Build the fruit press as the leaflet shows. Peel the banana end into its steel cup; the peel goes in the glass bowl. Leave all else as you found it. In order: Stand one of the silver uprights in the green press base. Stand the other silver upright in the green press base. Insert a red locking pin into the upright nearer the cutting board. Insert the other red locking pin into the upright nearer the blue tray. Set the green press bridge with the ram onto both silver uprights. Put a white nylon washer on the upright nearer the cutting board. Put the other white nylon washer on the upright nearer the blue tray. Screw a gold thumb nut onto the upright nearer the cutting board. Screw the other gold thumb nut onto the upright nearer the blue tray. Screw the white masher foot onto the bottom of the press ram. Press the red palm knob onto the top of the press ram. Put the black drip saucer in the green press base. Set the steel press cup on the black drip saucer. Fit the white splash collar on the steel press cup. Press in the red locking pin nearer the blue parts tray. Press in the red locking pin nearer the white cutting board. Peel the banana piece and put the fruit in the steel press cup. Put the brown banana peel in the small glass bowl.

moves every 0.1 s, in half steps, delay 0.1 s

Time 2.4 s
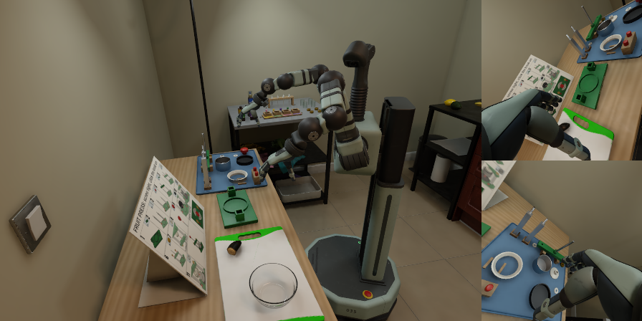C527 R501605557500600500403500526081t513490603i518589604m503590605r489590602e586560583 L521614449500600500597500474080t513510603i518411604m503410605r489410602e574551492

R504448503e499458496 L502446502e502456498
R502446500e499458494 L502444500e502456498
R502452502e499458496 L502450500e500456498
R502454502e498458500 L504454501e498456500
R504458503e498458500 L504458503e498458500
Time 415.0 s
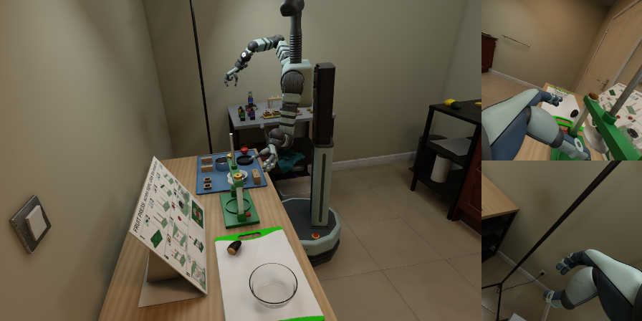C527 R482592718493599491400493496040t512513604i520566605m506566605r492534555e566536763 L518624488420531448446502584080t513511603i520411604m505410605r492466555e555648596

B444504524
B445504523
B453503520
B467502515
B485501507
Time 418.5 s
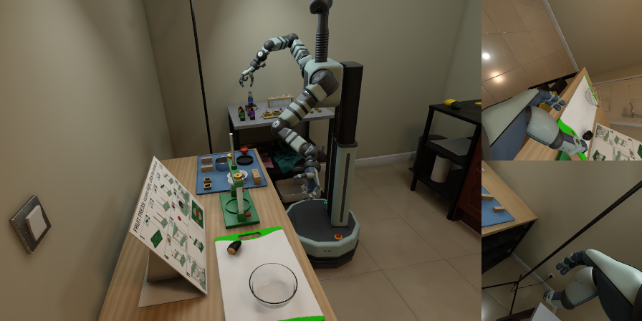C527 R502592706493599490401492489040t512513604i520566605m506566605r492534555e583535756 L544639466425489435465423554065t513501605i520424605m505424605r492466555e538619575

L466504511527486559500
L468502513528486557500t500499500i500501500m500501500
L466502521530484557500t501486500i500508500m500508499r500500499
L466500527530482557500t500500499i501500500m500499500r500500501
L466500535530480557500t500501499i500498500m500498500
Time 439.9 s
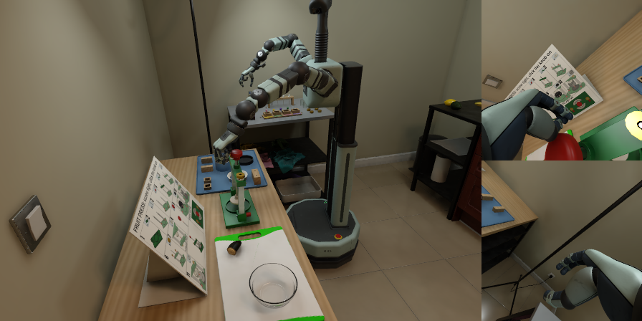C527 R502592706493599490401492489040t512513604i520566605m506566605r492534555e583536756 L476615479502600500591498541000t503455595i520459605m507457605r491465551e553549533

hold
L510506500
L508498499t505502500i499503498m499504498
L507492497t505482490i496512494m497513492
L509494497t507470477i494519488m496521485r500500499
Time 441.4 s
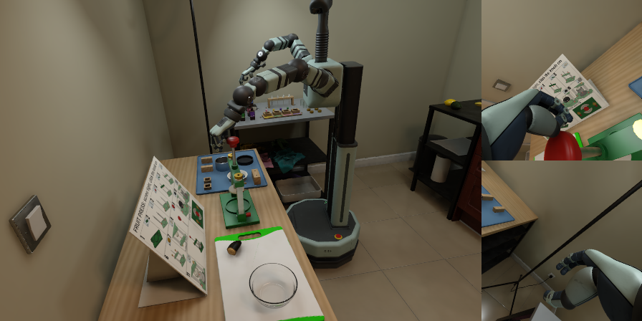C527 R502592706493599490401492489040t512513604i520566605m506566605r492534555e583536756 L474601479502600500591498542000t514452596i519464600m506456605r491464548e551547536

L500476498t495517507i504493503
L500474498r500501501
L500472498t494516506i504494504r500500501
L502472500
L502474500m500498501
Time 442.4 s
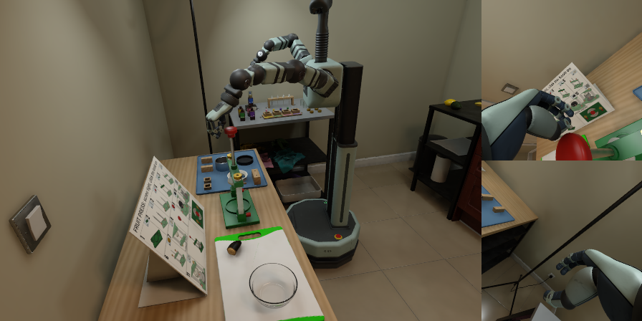C527 R502592706493599491401492489040t512513604i520566605m506566605r492534555e583536756 L473587478501600501591499542003t509471603i524456605m506454606r491466553e549547537

L517446505t501501501i498502500m500501500
L519448505t502498500m500502499
L515464506t502497500i498501500m500502499
Lt502497500m500502499
Li499501500
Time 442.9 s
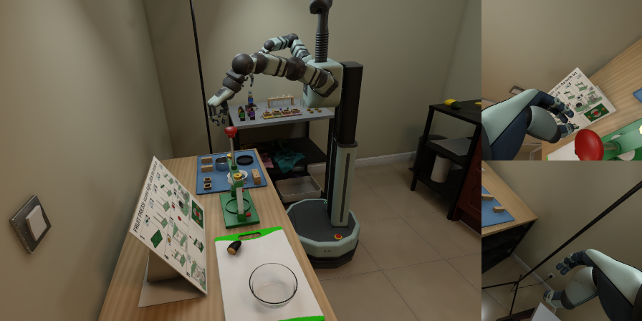C527 R502592706493599490401492489040t512513604i520566605m506566605r492534555e583536756 L476576479501600501591499542002t510472604i522457605m506456606r491466556e550545538

Lt501497501i499501500m499502500
hold
Lt501496500
Lt501496500i499500500m500501499
Lt512493499i502488503m501495501r500500501
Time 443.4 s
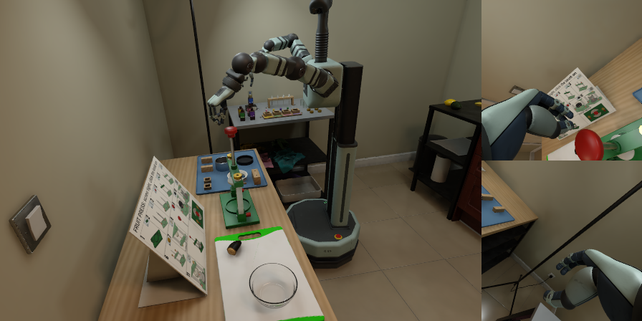C527 R502592706493599491401492489040t512513604i520566605m506566605r492534555e583536756 L476576479501600501591499542000t511468604i521458605m505457606r491466556e550545538

Lt530483492i505463502m502475505r500500515
L504498503t539471481i506440489m501441500r498481539
Lt530462469i501439477m498427484r495438540
Lt508460464i498456474m496440474r494415512
Li497475480m497473483r496432488
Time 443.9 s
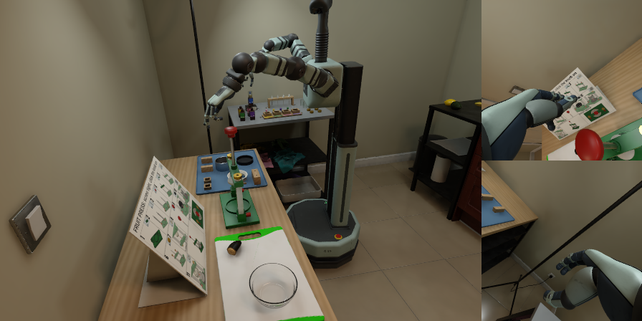C527 R502592706493599491401492489040t512513604i520566605m506566605r492534555e583536756 L476576479501600501591499542029t556428576i525390592m505383597r487412602e550545538

Li497490490m499492493
Lt494495496m500496495r500490491
L504498503500500502500i499498498r500496496
L506506501497500510500t498499500i500499499
L510514502493500517500
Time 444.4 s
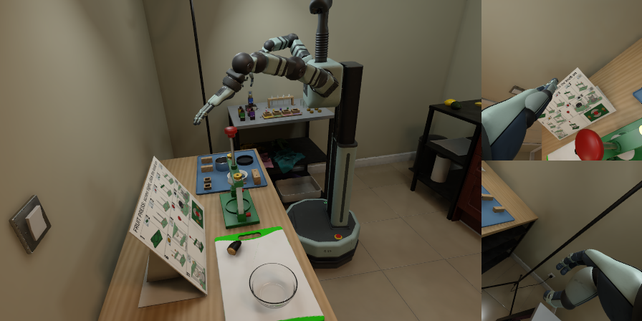C527 R502592706493599491401492489040t512513604i520566605m506566605r492534555e583536756 L475576478500600500591500542025t547413562i522379581m504372586r485379582e552542538

L514518504491500521500t500500501
L514524504488500525500t500499500e568470476
L514538502483500534500
L514548504479500543500
L514552504482500542500e573518459
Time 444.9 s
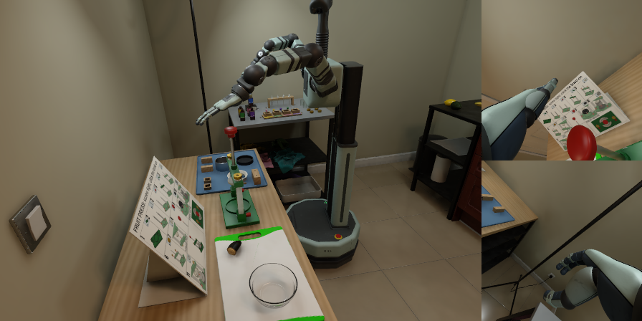C527 R502592706493599490401492489040t512513604i520566605m506566605r492534555e583536756 L478585478473595487587530539024t547413562i522379581m504372585r485379582e573534530

L511548506485500534500e540518476
L505540505491498521500e507508493
L501532504e490504500
L501518504500500502500e488500502
Le494500501
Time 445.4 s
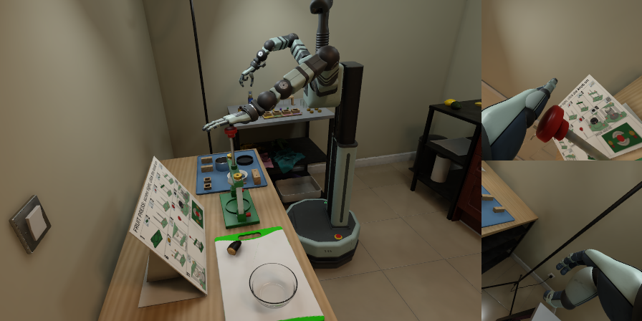C527 R502592706493599491401492489040t512513604i520566605m506566605r492534555e582535756 L478595479458588480580547537024t547413562i522379581m504372585r485379582e577537528

hold
L504496501
hold
hold
hold
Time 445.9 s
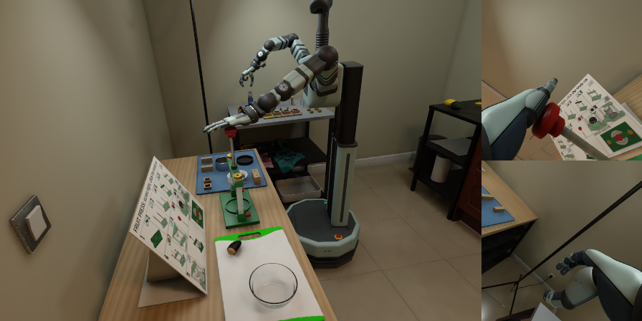C527 R502592706493599491401492489040t512513604i520566605m506566605r492534555e583535756 L478595479457588480580547537024t547413562i522379581m504372585r485379582e577536528

hold
L501504506
L498512510e487500506
L498516510e483498507
L501514506e483498507
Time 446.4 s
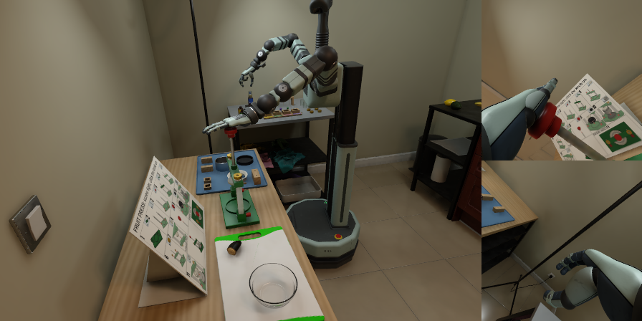C527 R502592706493599491401492489040t512513604i520566605m506566605r492534555e583536756 L478597480457588480580547537024t547413562i522379581m504372585r485379582e575536529

L504514503e485500504
L504520501e485504504
L500526500e479506505
L500538498e473510506
L502544498e471514504
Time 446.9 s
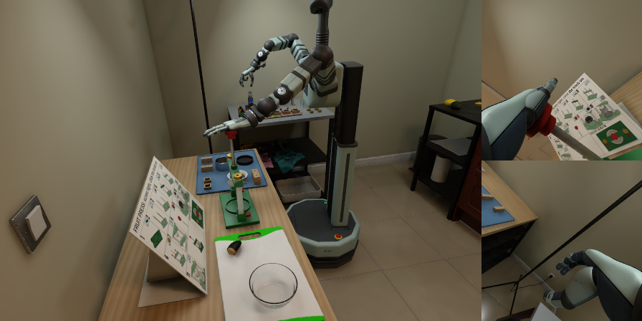C527 R502592706493599490401492489040t512513604i520566605m506566605r492534555e582536756 L477601481457588480580547537024t547413562i522379581m504372585r485379582e571536530

L502550498
L502554500
L502552498
L502538498
hold
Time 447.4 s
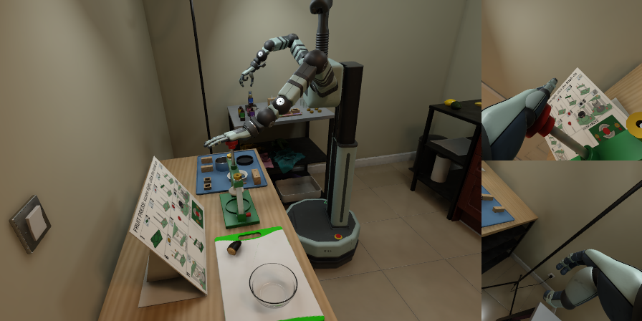C527 R502592706493599490401492489040t512513604i520566605m506566605r492534555e583536756 L477611481457588480580547537024t547413562i522379581m504372585r485379582e567541529

L504512499
hold
L505514497t500501500
L503526496
L503540496
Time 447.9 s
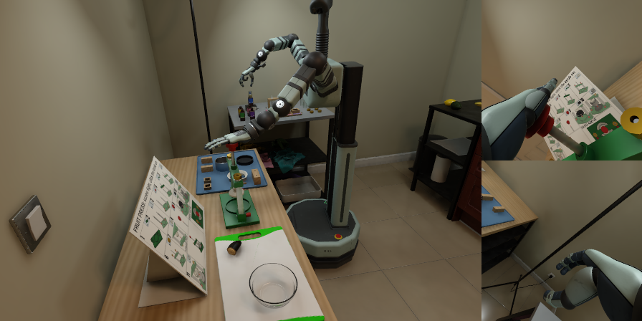C527 R502592706493599490401492489040t512513604i520566605m506566605r492534555e583536756 L477612481457588480580547537025t546413562i522379581m504372585r485379582e567542529

L505548497
L505548495t501500500
L503548494
L505552495
L505552497t499499500
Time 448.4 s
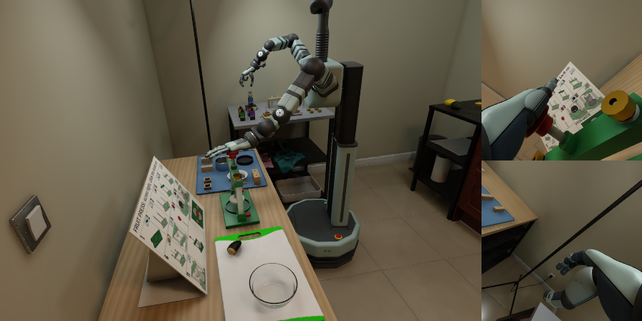C527 R502592706493599490401492489040t512513604i520566605m506566605r492534555e582536756 L477621481457588480580547537025t547413562i522379581m504372585r485379582e565548527

L505550495t498499500
L505538495t499500500
hold
Lt499500500
Lt502500500
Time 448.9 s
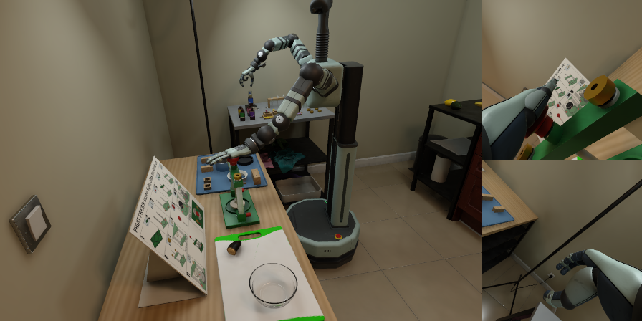C527 R502592706493599490401492489040t512513604i520566605m506566605r492534555e582536756 L477626481457588480580547537025t546413562i522379581m504372585r485379582e564551526

Lt503501500
Lt501500500
L505520495t498499500
L505524495t498499500
L507526493t497499500
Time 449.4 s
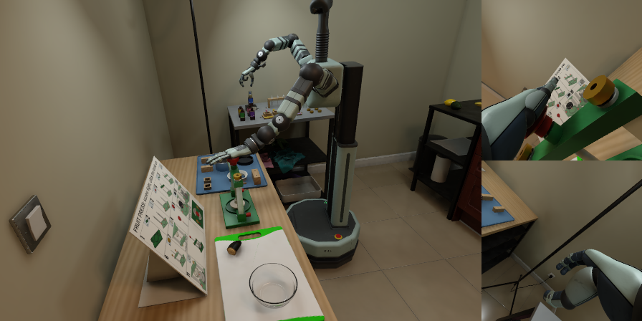C527 R502592706493599490401492489040t512513604i520566605m506566605r492534555e582536756 L477626481457588480580548537025t548413562i522379581m504372585r485379582e563551526

L507530493t498499500
L507534491t498499500
L507538491
L508540489t499500500
L499504494500500500500t499499500
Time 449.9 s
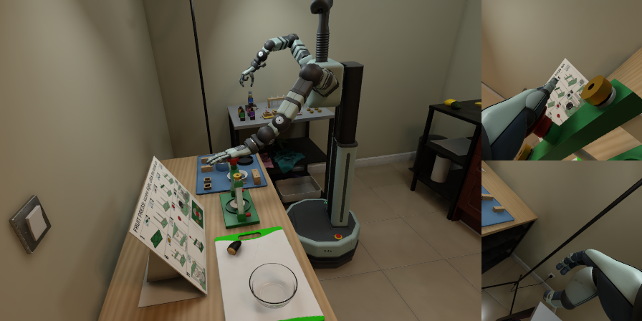C527 R502592707493599490401492489040t512513604i520566605m506566605r492534555e582536756 L477626481457588479580548537024t547413563i522379581m504372585r485379582e563552526

hold
hold
Lt500500499
Lt499500500
L505506495502500500500
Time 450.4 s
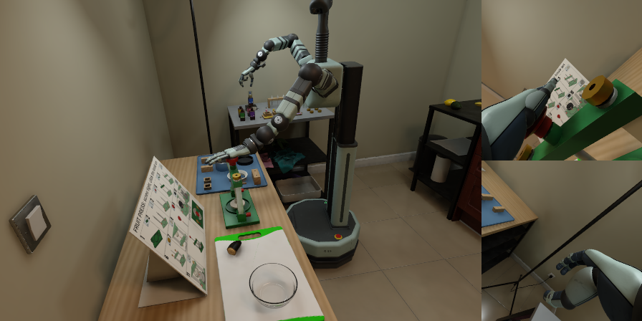C527 R502592706493599490401492489040t512513604i520566605m506566605r492534555e583536756 L476626481457588479580548536024t546412562i522379581m504372585r485379582e563551526

Lt499499500
Lt500500501
L505506495t499500500
L505488495t499500500
L507468493
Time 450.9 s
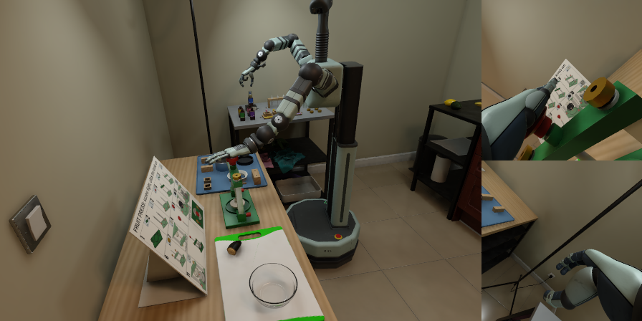C527 R502592706493599490401492489040t512513604i520566605m506566605r492534555e583536756 L476624481457588479580548537024t546412562i522379581m504372585r485379582e563550527

L507456493
L507456493
L505454493t501500500
L505456493
L505454491t499500500
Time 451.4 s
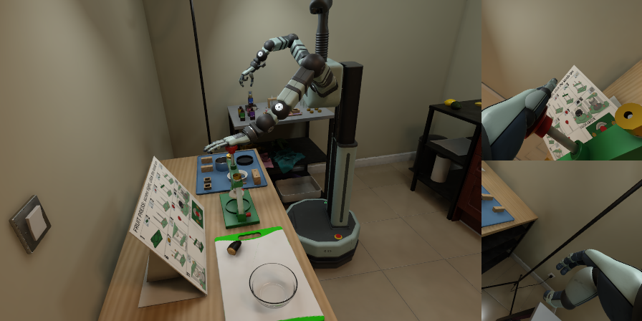C527 R502592706493599490401492489040t512513604i520566605m506566605r492534555e583536756 L476611481457588479580548536025t548413562i522379581m504372585r485379582e566541529

L507454491
L507456491
L505462491
L505470493
L505478493
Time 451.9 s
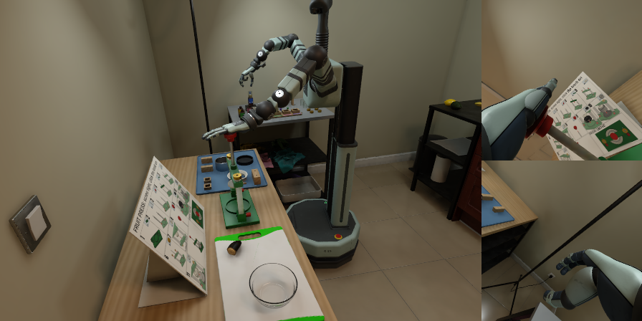C527 R502592706493599490401492489040t512513604i520566605m506566605r492534555e583536756 L477600480457588479580548537025t546413562i522379581m504372585r485379582e568535532

L505480493
L505480495e497490508
L505474495e492486513
L504466499t499500500e493482517
L509452505t500499500e494472527
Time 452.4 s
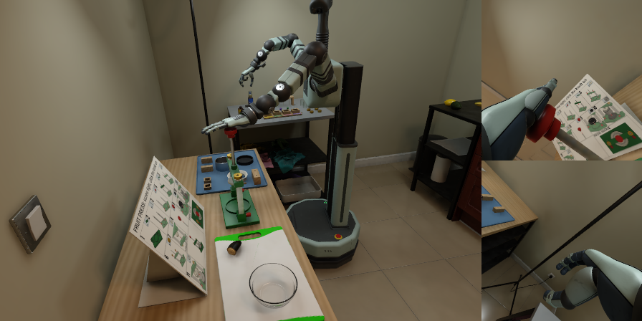C527 R502592705493599491401492489040t512513604i520566605m506566605r492534555e583536756 L477594479457588480580548537025t546413562i522379581m504372585r485379582e568531535

L522446515e496460538
L552460530t501500500e505446549
L583480541e509440560
L601492544e506446564
L603494542e501456563
